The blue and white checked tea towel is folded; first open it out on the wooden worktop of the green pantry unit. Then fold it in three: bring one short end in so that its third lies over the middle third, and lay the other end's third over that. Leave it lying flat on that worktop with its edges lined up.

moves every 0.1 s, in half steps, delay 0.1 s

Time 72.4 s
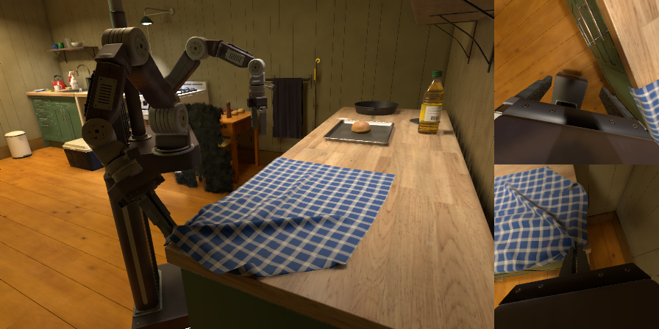C521 R453592392560574470454501411005e420493452 L510581567500600500528500404110e451492579

R499498502
hold
R502498501500500500519
hold
R499496502
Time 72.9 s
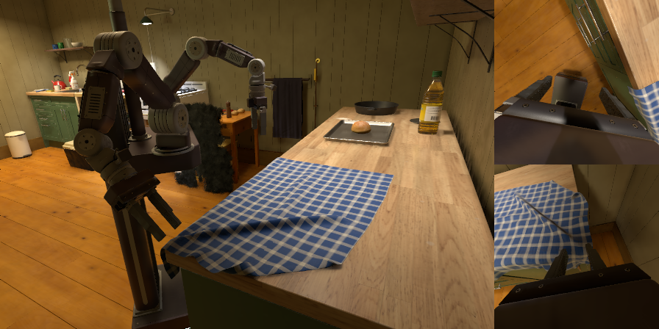C521 R453592392564569467454500411046e419493451 L510581567500600500528500404110e451492578

R495480504503500507500
R493462508506500510500
R499452506504500512500
R511454502506502513500
R529456494511512513500
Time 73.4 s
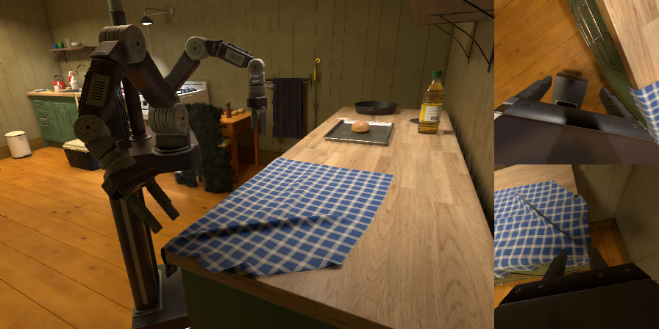C521 R452584392559575469454500411046e423487458 L510581567500600500528500404110e451492578

R547460488511522516500
R562462486513528517500
R571462482513530517500
R578468479510530515500
R581476478507530511500
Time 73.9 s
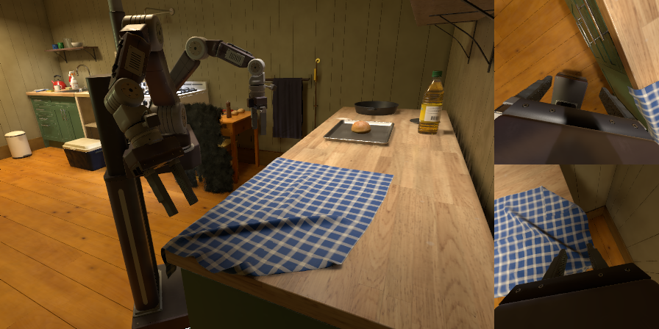C521 R467574388539586468436500423046e436483465 L510581567500600500528500404110e451492578

R584484476506530506500
R586492472503530502500
R589498472503530499500
R591500473503530499500
R591502473502528501500
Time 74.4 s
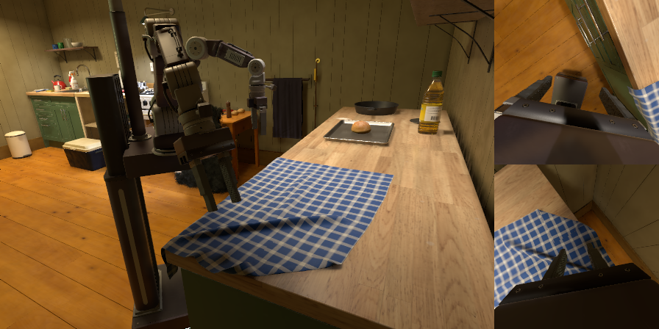C521 R491572381525589463418500443046e451489459 L510581567500600500528500404110e451492579

R585502474500526500500
R551502484500518500500
R516500496
hold
R493496503499500497500
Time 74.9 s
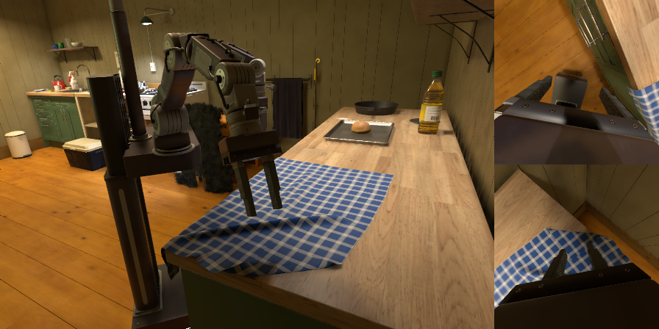C521 R506573376518590461410499456046e459496455 L510581567500600500528500404110e451492579

R495498501
hold
hold
hold
R502504501490512501500
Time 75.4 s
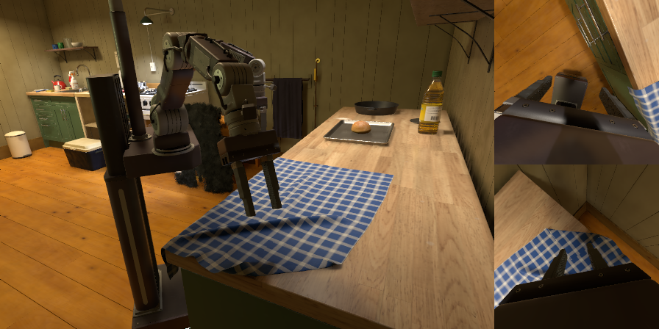C521 R506572376519590461410500456046e459495455 L510581567500600500528500404110e451492579

R504510500481524500500
R508512502478528501500
R511512502478528501500
R509512501477528500500
R509512501477528500500
